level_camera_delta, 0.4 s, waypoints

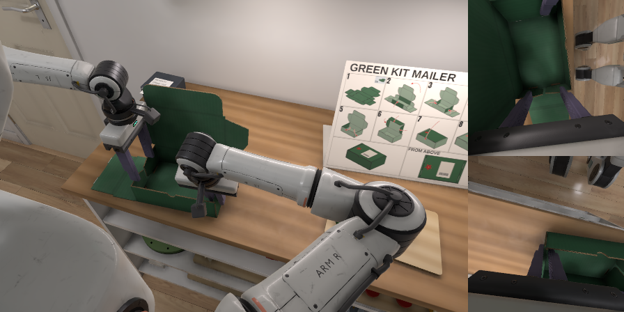R -44 609 397, 8 96 27, -97 2 23, 13. L -247 570 479, 0 100 0, -25 0 -97, 72. Base. Camera 647, 0 75 67, 100 0 0

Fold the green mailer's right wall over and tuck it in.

R501506500499500498487 L499509500500500500500 B500500500
